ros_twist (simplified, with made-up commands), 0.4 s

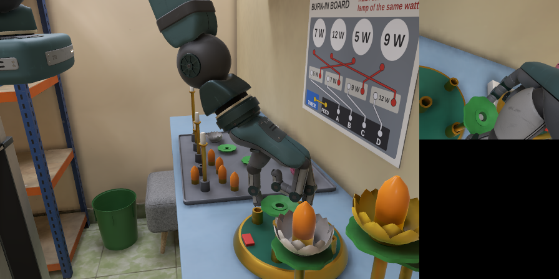R 527 -341 927, 0 0 -100, 80 -61 0, 33, tips 15 14 124, 16 80 126, 7 44 66. Base. Camera 371 -736 1193, 12 92 -36, 99 -15 -3

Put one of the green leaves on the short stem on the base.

twist: {linear: {x: 0.001, y: 0.000, z: -0.022}, angular: {x: 0.00, y: 0.00, z: 0.00}}
gripper: {position: 0.018}
thumb: {thumb_x: 0.000, thumb_y: 0.000, thumb_z: 0.000}
index: {index_x: 0.000, index_y: 0.000, index_z: 0.000}
middle: {middle_x: 0.000, middle_y: 0.000, middle_z: 0.000}
cmd_vel: {linear: {x: 0.000, y: 0.000}, angular: {z: 0.000}}
